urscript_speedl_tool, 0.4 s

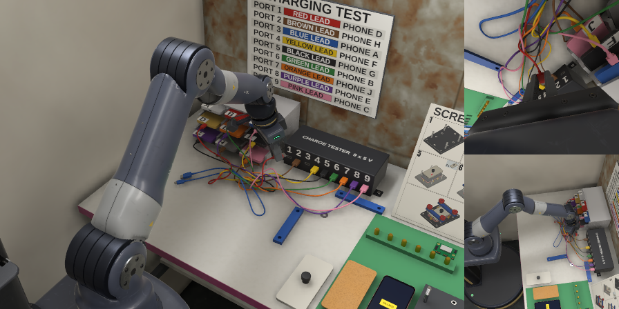R 103 878 1108, 26 96 10, -38 0 93, 15. Base. Camera 980, -1 62 78, 100 2 0

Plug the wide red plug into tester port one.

speedl(in_tool([-0.045, 0.061, 0.115, -0.34, 0.00, -1.17]), a=5)
rq_move(255)
set_base([0.000, 0.000, 0.000])
